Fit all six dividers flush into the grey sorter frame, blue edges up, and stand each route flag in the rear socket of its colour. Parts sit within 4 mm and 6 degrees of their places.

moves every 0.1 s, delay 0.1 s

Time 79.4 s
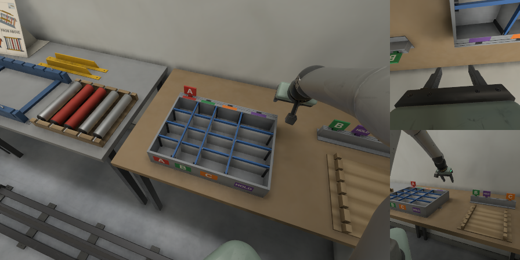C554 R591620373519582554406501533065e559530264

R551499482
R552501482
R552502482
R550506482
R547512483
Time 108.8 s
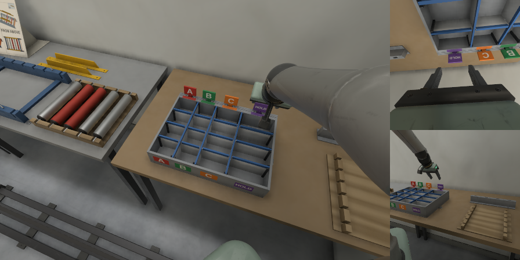C554 R565612364519582554405500532065e545523252

done
